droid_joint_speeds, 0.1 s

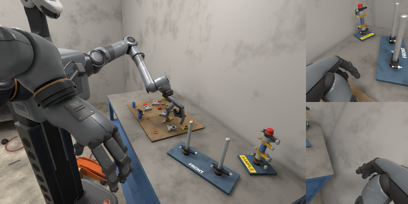R joints 58 88 -32 105 -98 79 -146, 547 -258 332, 0 0 -100, 100 0 0, 96, tips 17 -13 122, 29 106 123, 6 107 125, -18 107 121. L joints 42 103 -71 127 49 -26 92, 522 321 94, 3 -40 -91, -95 -30 10, 40, tips 17 -8 123, 27 -85 125, 6 -44 74, -13 -40 66. Torso joints 688. Base. Camera 743 -440 586, -38 81 -44, 90 44 3

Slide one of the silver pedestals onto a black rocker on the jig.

[-0.01, 0.01, 0.01, 0.01, 0.01, 0.00, 0.00, 0.00, 0.000, 0.000, 0.000, 0.000, 0.000, 0.000, 0.000, 0.000, 0.000, 0.000, 0.000, 0.000, 0.32, 0.09, -0.11, -0.22, 2.14, 0.18, -2.50, 0.58, 0.000, 0.000, 0.000, 0.000, 0.000, 0.000, 0.000, 0.000, 0.000, 0.000, 0.000, 0.000, 0.000, 0.000, 0.000, 0.00]
